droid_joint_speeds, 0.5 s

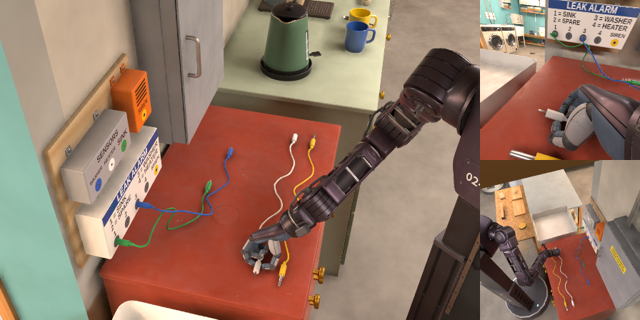R joints -37 26 7 109 -12 -35 100, 308 -343 -1, 48 25 -84, 46 -89 0, 7, tips 15 24 91, 15 51 92, 5 37 62, -8 34 56, -18 32 50. Torso joints 888. Base. Camera 840 211 991, -49 -57 -66, -76 65 0

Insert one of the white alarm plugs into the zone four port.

[-0.01, 0.00, 0.00, 0.01, 0.00, 0.00, 0.00, 1.00, 0.002, 0.020, -0.010, 0.004, -0.021, -0.012, 0.000, -0.001, -0.004, 0.000, 0.000, -0.004, -0.001, 0.000, -0.004, 0.000, 0.000, 0.000, 0.000]
